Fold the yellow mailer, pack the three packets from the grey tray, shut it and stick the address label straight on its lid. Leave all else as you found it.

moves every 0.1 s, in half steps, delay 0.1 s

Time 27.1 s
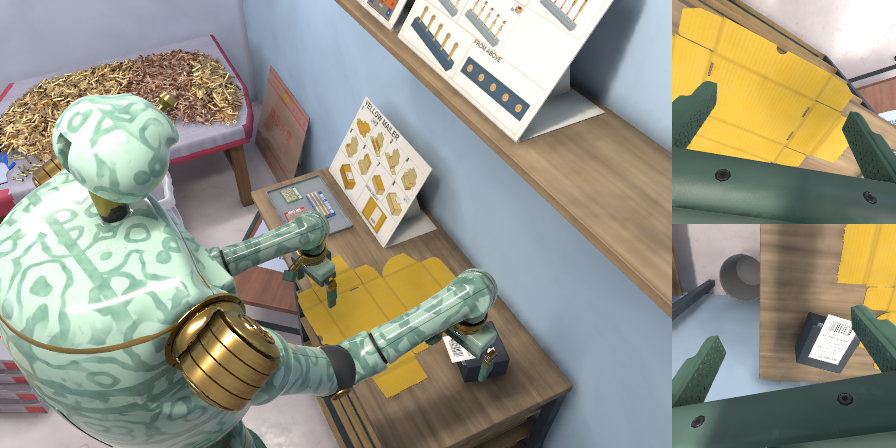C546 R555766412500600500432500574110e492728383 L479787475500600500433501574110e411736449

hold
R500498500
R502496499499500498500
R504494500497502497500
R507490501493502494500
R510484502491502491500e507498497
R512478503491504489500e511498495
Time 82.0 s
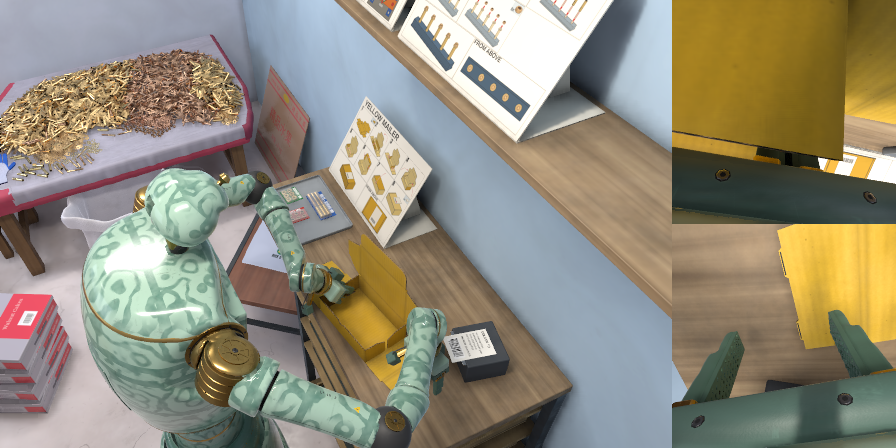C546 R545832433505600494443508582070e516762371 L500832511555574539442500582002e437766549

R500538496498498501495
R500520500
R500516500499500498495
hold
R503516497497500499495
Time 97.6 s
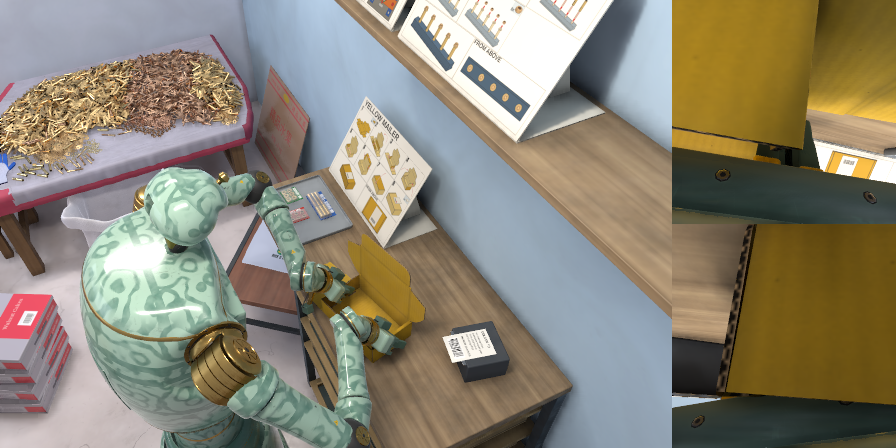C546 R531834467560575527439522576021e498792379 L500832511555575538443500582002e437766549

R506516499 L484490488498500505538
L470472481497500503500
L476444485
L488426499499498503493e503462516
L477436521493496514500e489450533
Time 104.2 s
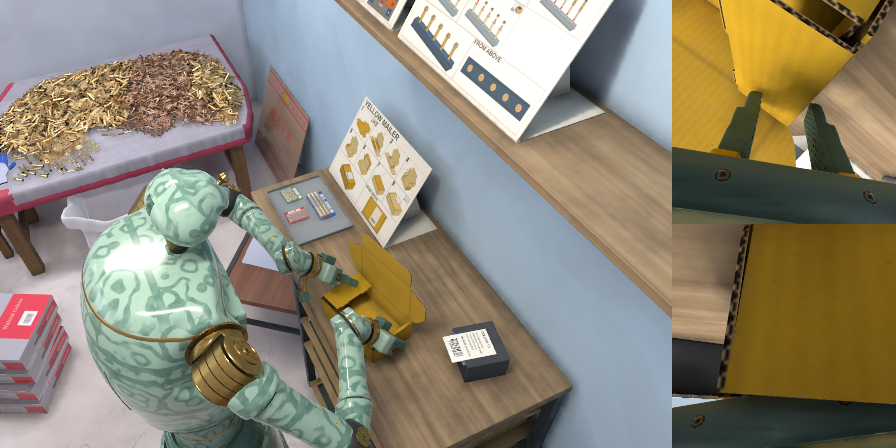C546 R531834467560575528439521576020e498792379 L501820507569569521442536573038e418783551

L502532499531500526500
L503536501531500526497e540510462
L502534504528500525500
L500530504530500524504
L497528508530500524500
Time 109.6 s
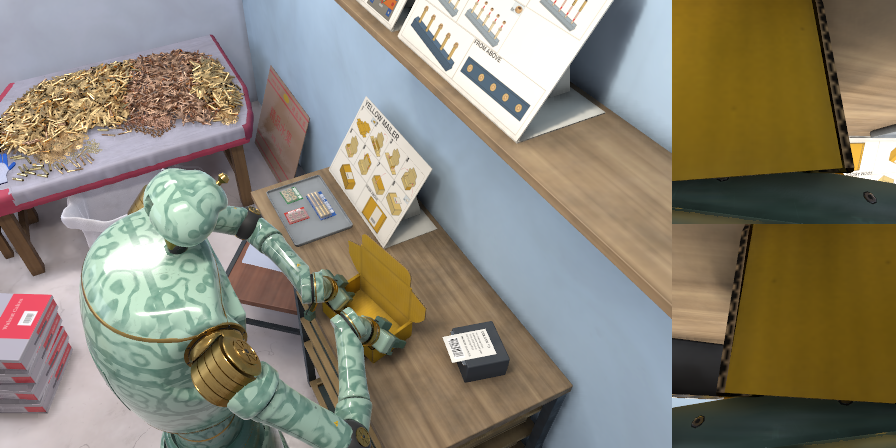C546 R531834467560575528438521576020e498791379 L498833510541575552441478578023e429788536

R504506500501500493515 L498510510507498495512e499498503
R504494500 L500490504e501498502
R500478500 L495454489506500493500e499506494
R495464498 L486416473e496516480
R489458494 L467406471e484530470
R489460494 L459414477e459560442
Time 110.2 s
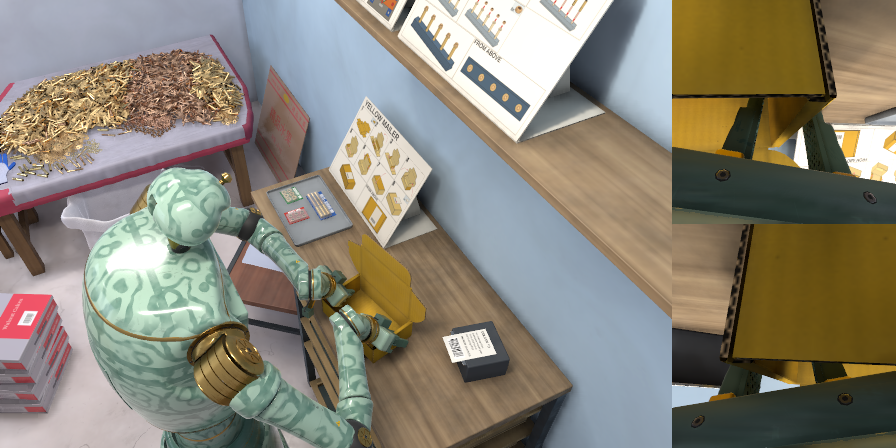C546 R531829467562573528439522576035e498791378 L496822507542573554440478577035e428791533

R487462495502498499500 L446440511497502503500e424578437
R486460493502494499500 L432468550488502512506e400570452
R483460490501484502500 L421488579485502515500e396552474
R483460490502472504500 L423494587483504516507e406540470
R484462489505464507500 L432500594484504518500
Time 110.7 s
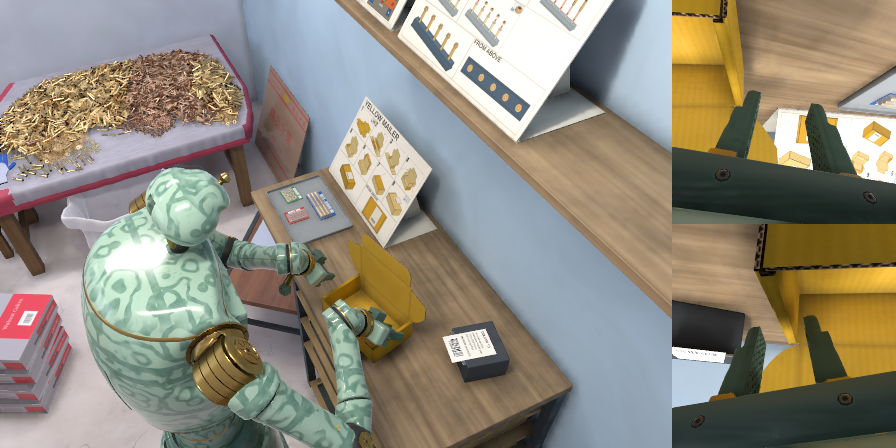C546 R527818465559573534433521571035e501787373 L480811516537581545444480581047e405807522

R488460488505462507500 L445504599482504519506
R491458491505462507500 L459508606482504519500e468498521
R498456495505460507500 L468512610481504517506e474478560
R502458495505460507500 L473514608481502517500e468454601
R502458495505460507500 L474512610482504519500e463436619
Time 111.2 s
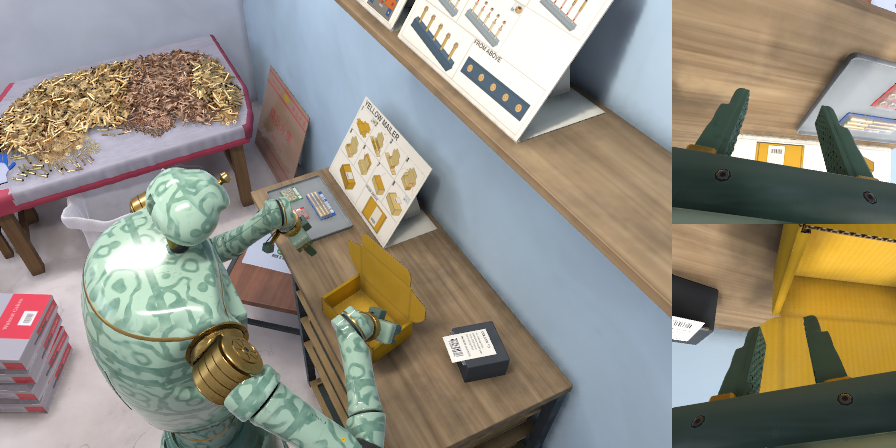C546 R525807462540574555412515545035e506774359 L468813543525593529451487586059e395804533

R505456496505460507500 L473512612481504517500e463428608
R507454495505462507497 L474512610481504517500e468428591
R508454494505462507500 L474510610481504517500e483440566
R507454497505460507500 L474510610481504517500e503458542
R510456498505460507500 L476512609481504517500e520470526
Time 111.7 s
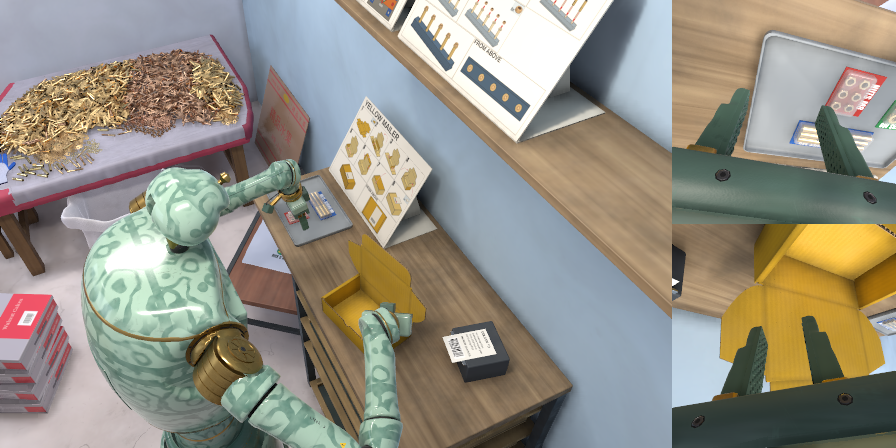C546 R526796461514573567401508512032e508762352 L461816571510599511456494590059e390787554

R511456500505462507497 L475512607483506516500e536472521
R517460503505462507500 L481510576488504512500
R524466509504462505500 L492504532
R531474515504460505500
R534484518505462507497
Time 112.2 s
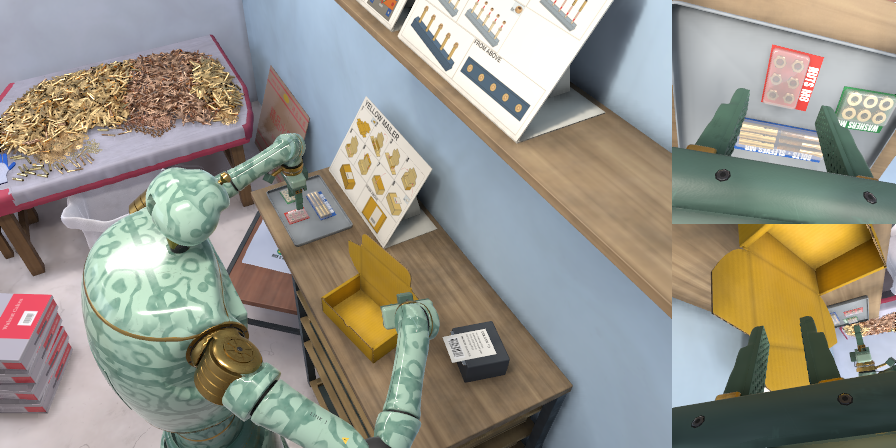C546 R531786462486570570403503478029e513758358 L457818590500600499459501591059e395783558

R536490521505462507500 L499502498
R537492523505462507500
R537494525504462505500
R537494523504462505500
R526496515503474503500
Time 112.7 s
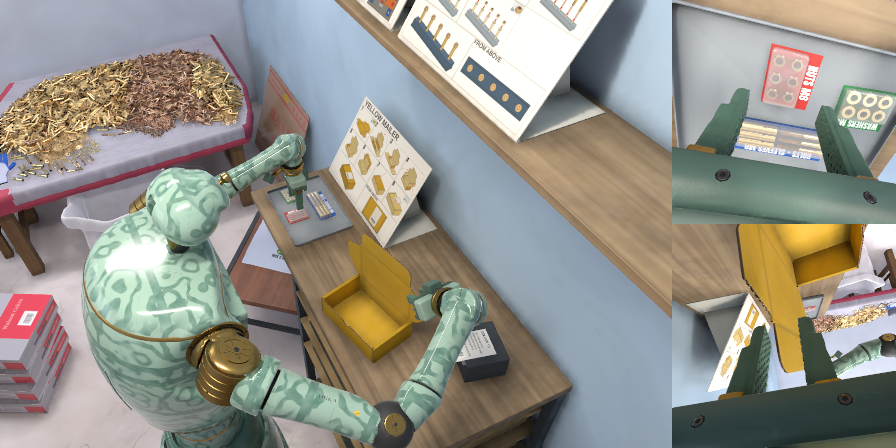C546 R541783468458565563417500445026e519757380 L457818590500600500459500591059e395783558

R511498506
hold
hold
R500500500500500500500
hold
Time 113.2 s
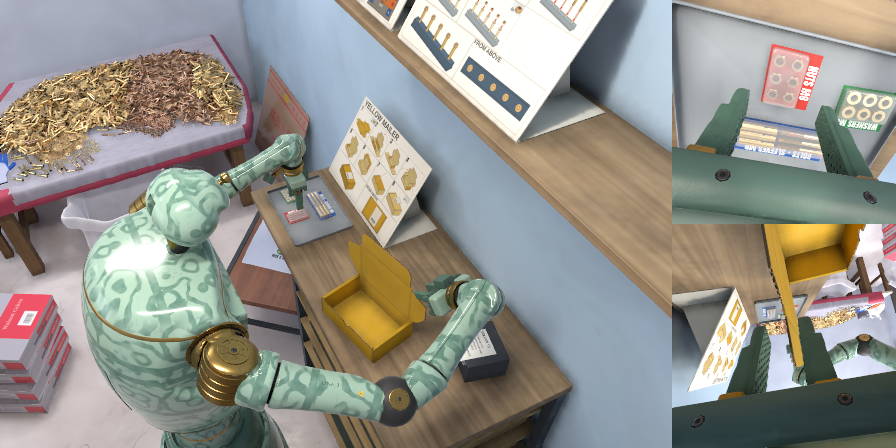C546 R543783469453564560421500438026e520757384 L457818590500600500459500591059e395783558

hold
L498498496
hold
hold
L497540503
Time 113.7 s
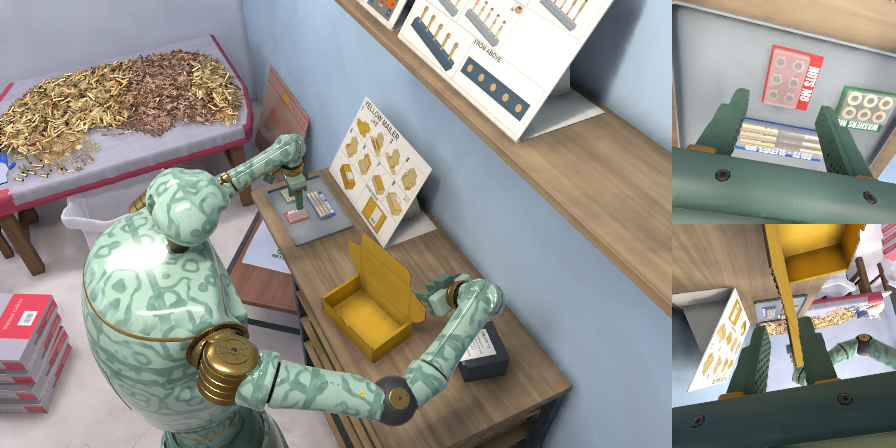C546 R543783469452564560421500438026e520756384 L457818589500600500460500591059e395783558

L496578506500502500500
L497578503
L499554503
L498532501
L497518499
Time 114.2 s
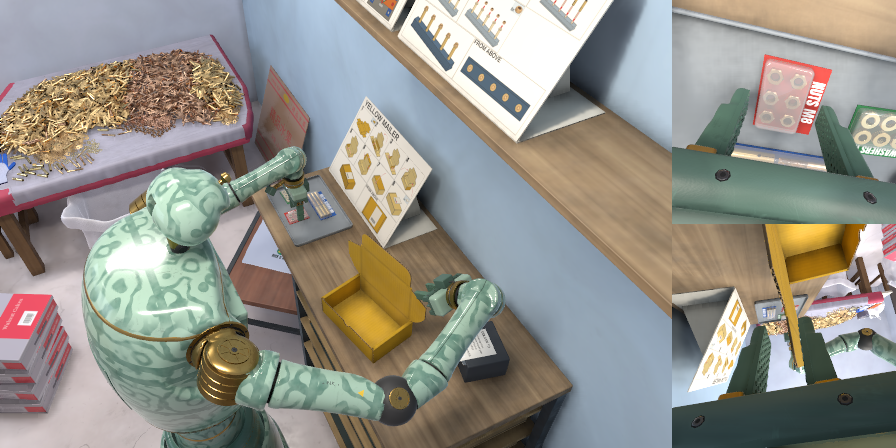C546 R543783469452564560421500438026e520757384 L457833590500600500460500592059e396789553

hold
L500502500
hold
L500498500500500500496
hold
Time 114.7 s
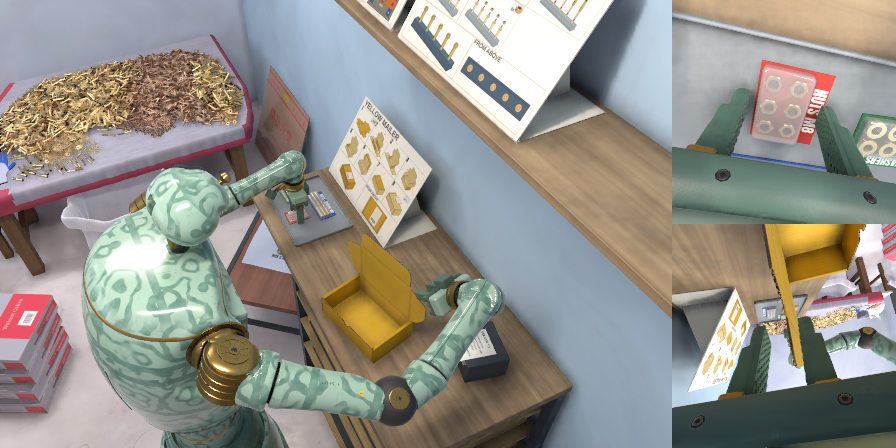C546 R543783469452564560421500438026e520757384 L457835590500600500460500592059e396789552

hold
L500500500500500500496
hold
L499500498500500500496
L499498498
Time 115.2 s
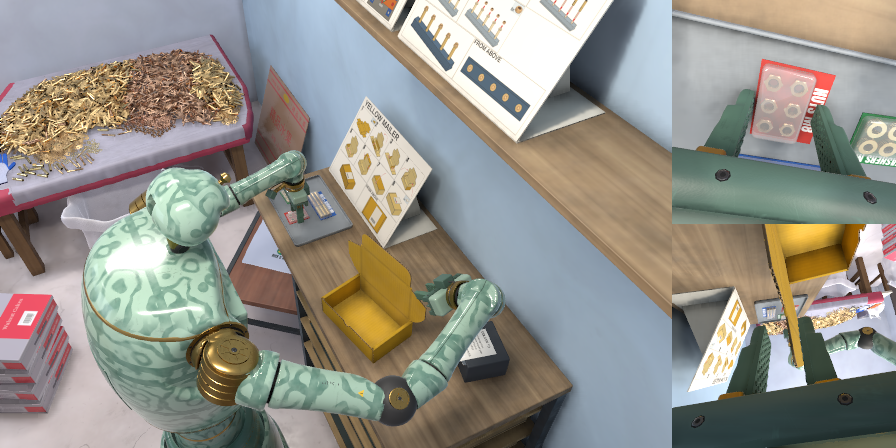C546 R543783469452564560421500438026e520757384 L457835590500600500460500592047e396789552

L499498498500500500496
hold
L500500500500500500496
hold
L498500501500500500496
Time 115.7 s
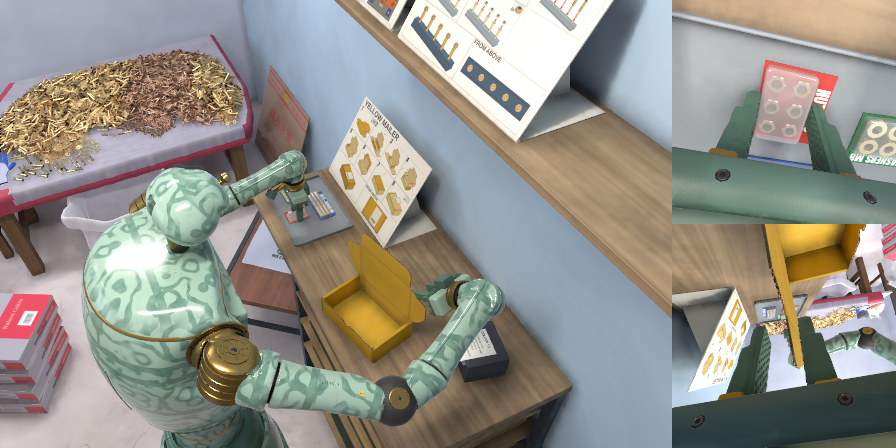C546 R543783469452564560421500438026e520757384 L457835590500600500460500592040e396789552

hold
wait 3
L499482498
L501460497
L502428490e500484515
L506410473e490466531
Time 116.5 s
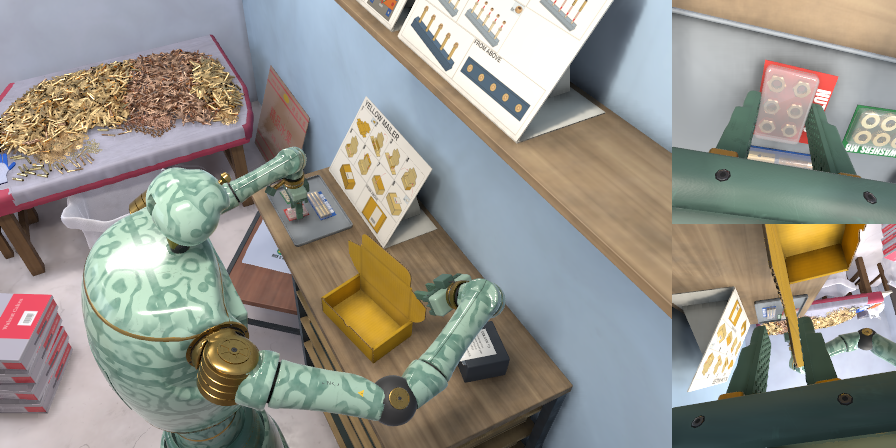C546 R543783469452564560421500438026e520757384 L457827590500600500460500592040e396788554

L513428440500496500500e478460534
L516458408498494501500e480472524
L520480386497492499500e491486510
L522486383497490499500e502492505
L522486383498488501500e515490504
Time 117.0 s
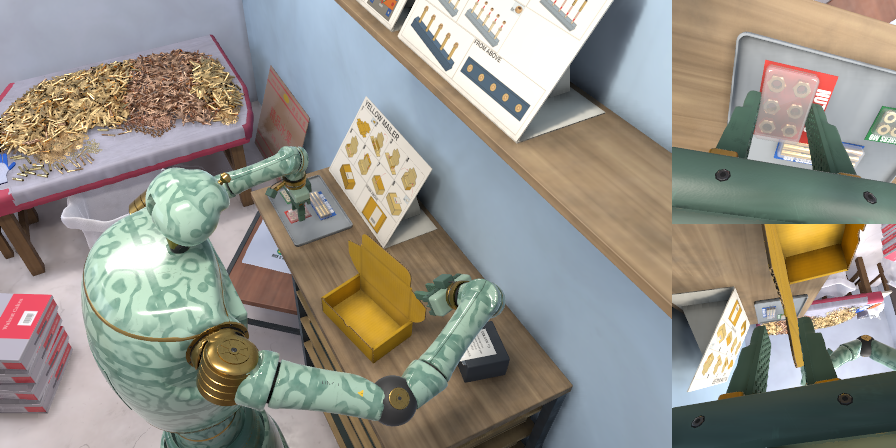C546 R543783469452564560421500438026e520756384 L462816567500600501455499589040e392781559

L521488385496488502500e526492504
L522486383496490500500e534492502
L524486382497490499500e544484505
L523486385498488501500e554478504
L526488386498488501500
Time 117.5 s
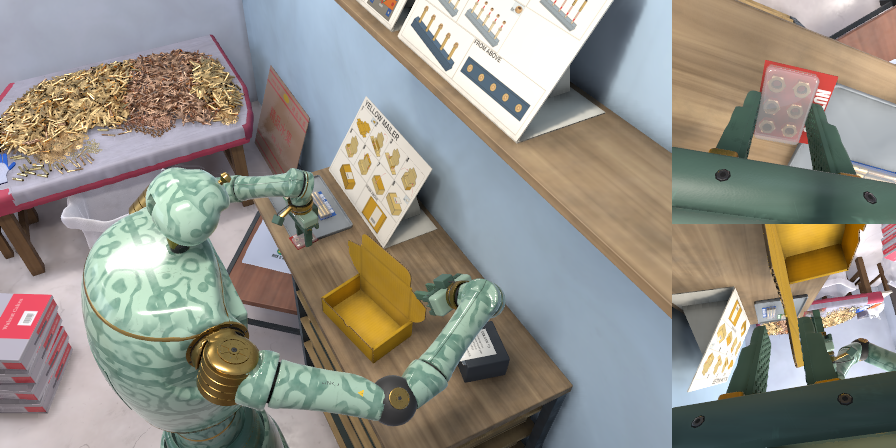C546 R543783469452564560421500438026e520756384 L468813537500600501446499584040e402778560

L541492390497490499500
L555494397499490498500e589500465
L568496402500490500500e596502451
L572498407499492498500e595502443
L573498409499494498500e589502434
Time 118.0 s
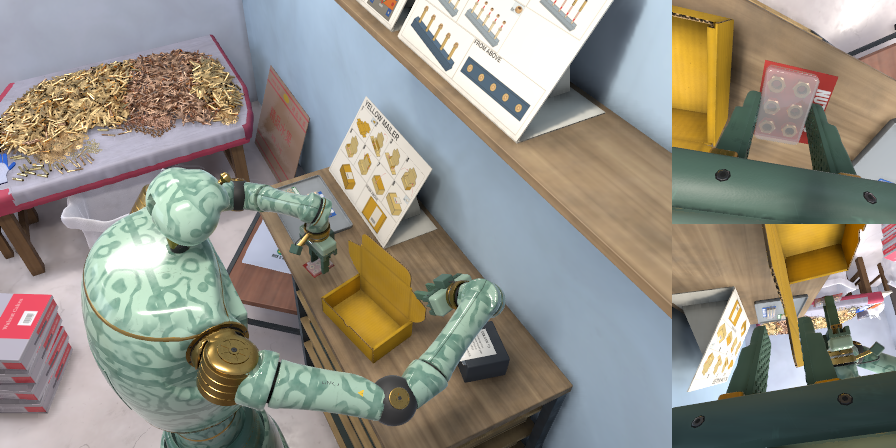C546 R543783469452564560421500438026e520756384 L482812511499600500439499579040e425777551

L575498408e585502425
L578498409e579498417
L576498410e572498411
L573498409e565496405
L572502411e557496401
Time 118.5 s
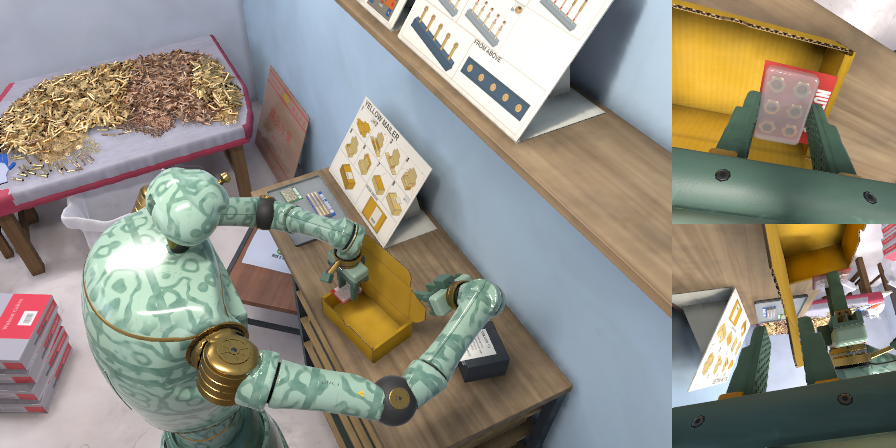C546 R543783469452564560421500438026e520756384 L500812490499600500438499578040e443776534

L565524421
L553552433
L531584460
L510598487500502496500
L500582500
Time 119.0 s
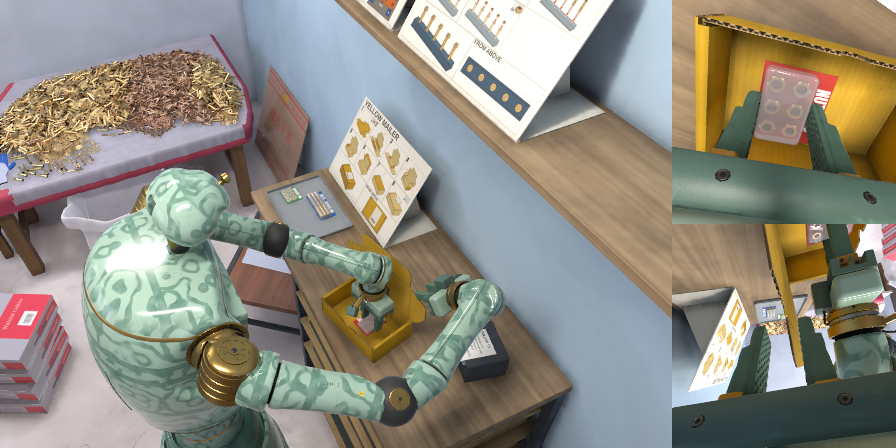C546 R544783469452564560421500438026e520756384 L513827474499600500438499578040e451780509

L498552501
L500528500
L498514501500500500514
hold
hold
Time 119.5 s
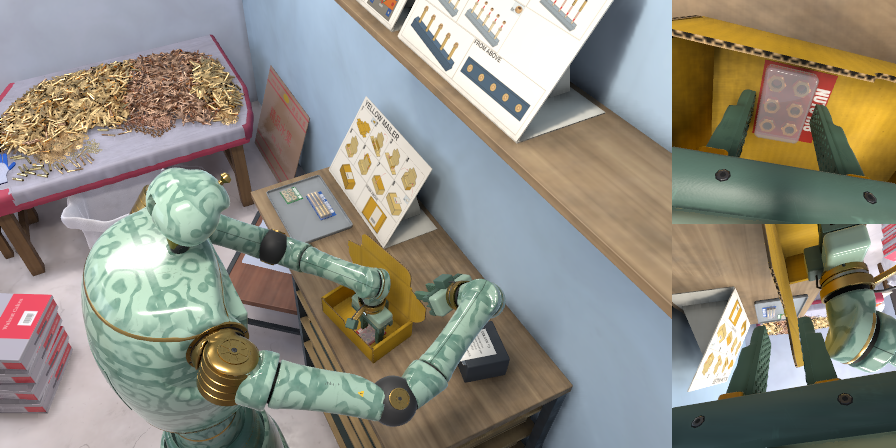C546 R543783469452564560421500438026e520756384 L513835474500600500438500578054e449782508

L499500498
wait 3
L500452500
L498406501
L494386507
L485396520
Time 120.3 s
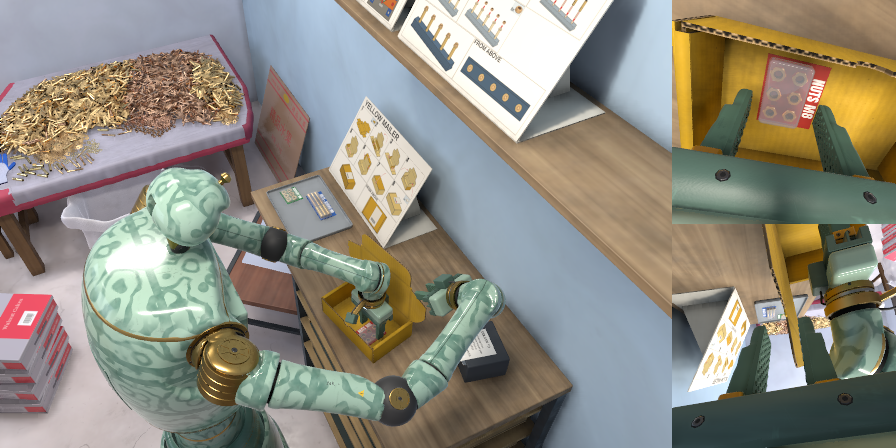C546 R543783469452564560421500438026e520756384 L513823474500600500438500579054e451778511

L462428547
L440464572500502500500e471480607
L427488587499516503500e453490615
L424496590499530503500e440502601
L423500589499538503500e434502593
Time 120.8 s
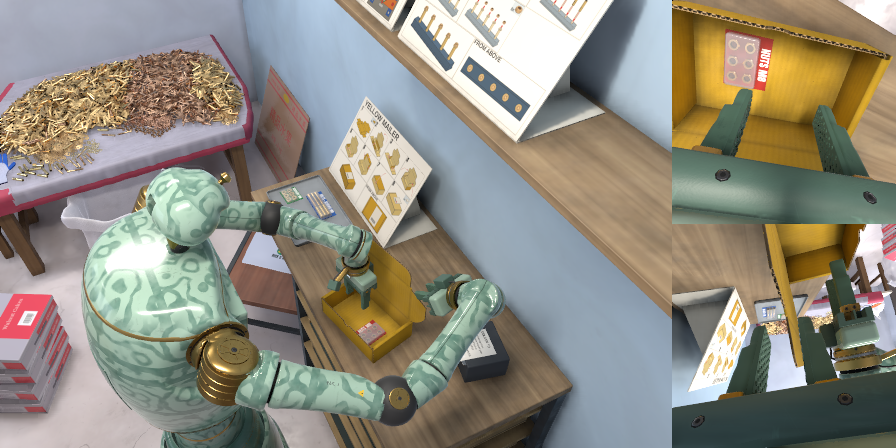C546 R543783469452564560421500438026e520756384 L502810488501600500442501581054e446775530

L423500589502540504500e428492589
L422500591502540504500e421494579
L424498590499540503503e414502567
L424500590499542503500e408506558
L429502591501540502500e408506549
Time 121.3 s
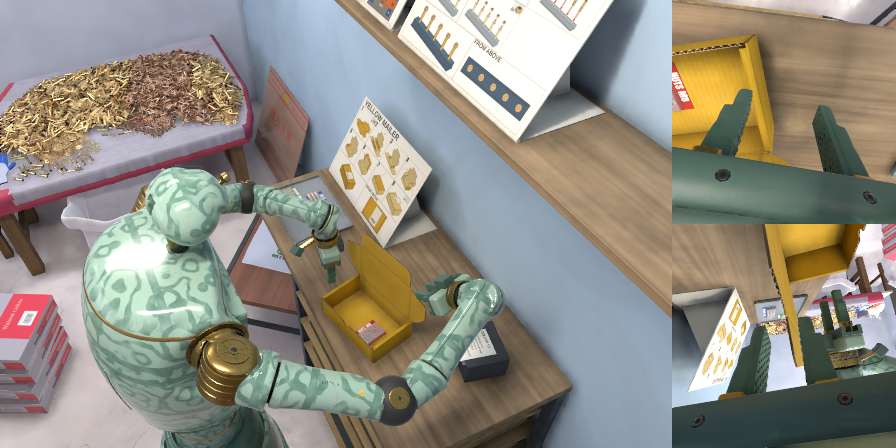C546 R543783469452564560421500438026e520756384 L481810513501600499477501597057e421776554

L438504597501540502500e410506538
L450506605501540502500e415500531
L460508612501542502500e425500522
L468510610501540502500e436504513
L471510611503540501500e445508505
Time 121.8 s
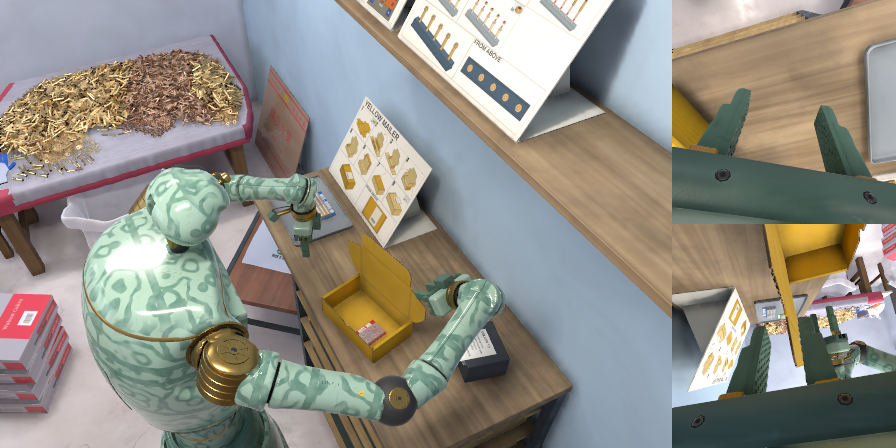C546 R543783469452564560421500438026e520757384 L468812539500600499514501599057e400777561

L471508613502540499500e454510501
L471510613502540499500
L471510613503540501500e469496505
L472510611503540501500
L471508613502540499500
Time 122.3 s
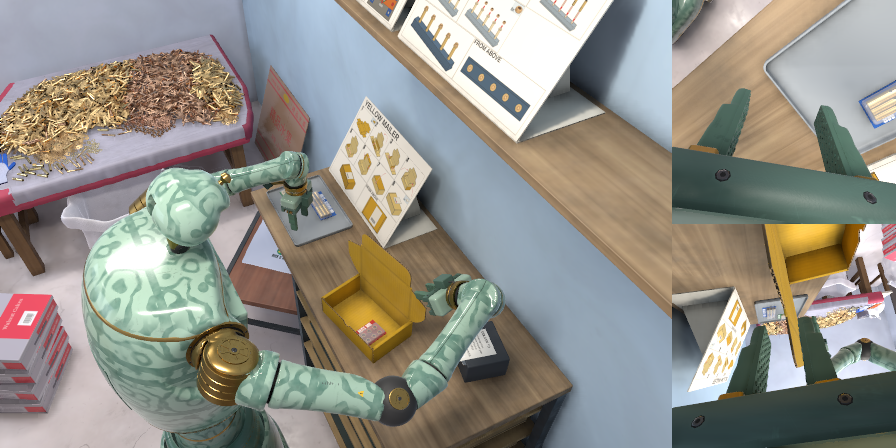C546 R543783469452564560421500438026e520756384 L460814568500600499549501587057e390778562

L472510611502540499500
L473510612503540501500e513506494
L473508612503540501500e524504496
L471508613502540499500e532496499
L471508611502540499500e536484506
